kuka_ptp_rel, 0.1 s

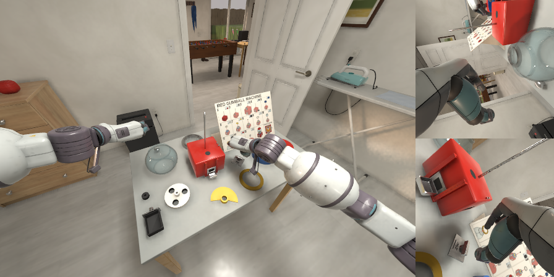R joints 62 47 -45 117 28 -55 -2, 743 -163 841, 48 -19 -85, 61 77 17, 35, tips 22 20 153, 21 96 155, 9 54 93. L joints 136 78 -123 129 6 -31 13, 719 326 1004, 84 32 -44, -37 93 -2, 34, tips 21 -21 153, 22 -95 155, 9 -54 93. Torso joints 418. Base. Head 0 41. Camera 227 0 1378, 75 0 -66, 0 -100 0

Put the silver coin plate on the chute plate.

R: PTP_REL {A1 0.51, A2 -0.30, A3 -1.31, A4 -0.95, A5 -0.73, A6 -0.42, A7 -2.01}
R: GRIP(35.1)
L: GRIP(34.0)
